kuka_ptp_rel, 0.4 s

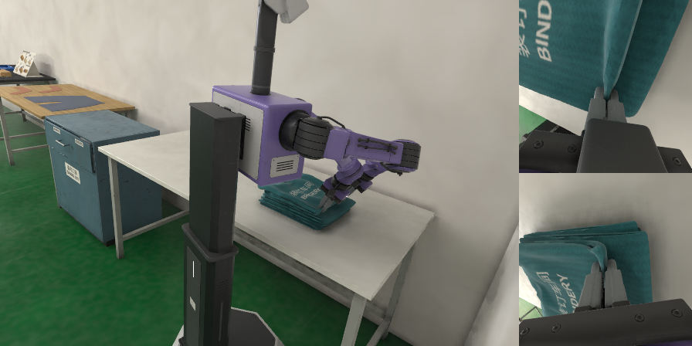R joints 82 29 72 79 -45 -62 -144, 522 -42 88, -13 48 -87, 24 -83 -50, 7. L joints 87 -16 64 76 -47 -105 138, 338 -91 89, -10 36 -93, 24 -89 -38, 7. Torso joints 831. Base. Camera -577 -880 696, 55 74 -38, 82 -56 9

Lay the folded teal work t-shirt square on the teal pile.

R: PTP_REL {A1 -0.21, A2 0.97, A3 0.14, A4 -0.50, A5 0.68, A6 -0.72, A7 -1.31}
R: GRIP(6.9)
L: PTP_REL {A1 -0.96, A2 -1.82, A3 0.25, A4 -3.21, A5 -0.08, A6 -0.92, A7 -0.55}
L: GRIP(5.5)
